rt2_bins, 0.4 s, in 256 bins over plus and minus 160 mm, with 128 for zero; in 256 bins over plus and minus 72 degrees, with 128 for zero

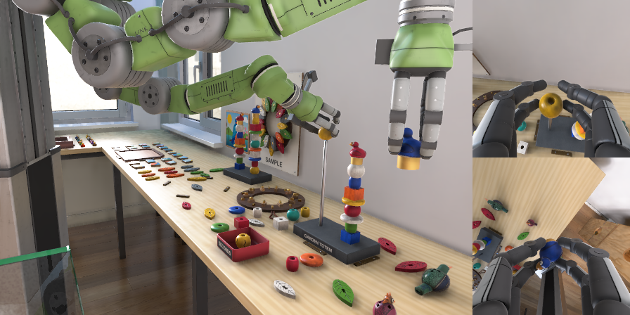R 602 -450 1109, 0 0 -100, -51 -86 0, 17, tips 19 -15 144, 18 18 145, -18 12 144, -18 -17 145. L 666 19 1071, 76 41 -50, 48 -88 0, 16, tips 18 17 144, 18 -15 143, -18 -25 146, -18 25 146. Base. Camera 325 -881 1191, 10 97 -22, 99 -11 1

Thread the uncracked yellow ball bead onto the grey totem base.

0 128 128 128 128 128 128 252 128 128 128 128 128 128 128 128 128 128 128 128 127 129 129 128 128 128 224 128 128 128 128 128 128 128 128 128 128 128 128 128 128 128
